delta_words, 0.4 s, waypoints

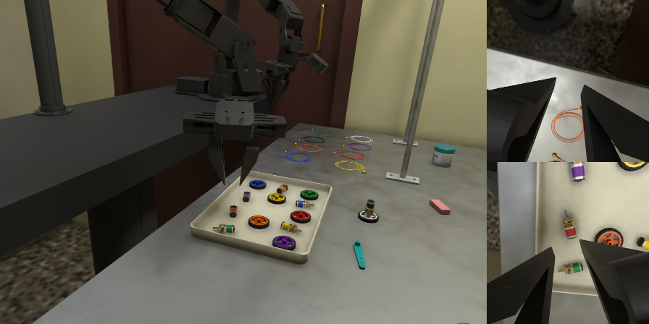R -8 225 521, -1 100 2, 100 1 0, 23. L 86 176 932, -15 99 3, 42 3 91, 23. Camera 296, 1 35 94, 100 -4 0

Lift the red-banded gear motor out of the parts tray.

R right 5 down 52 near 1 cw 1 L right 0 tipaway 0 open 1
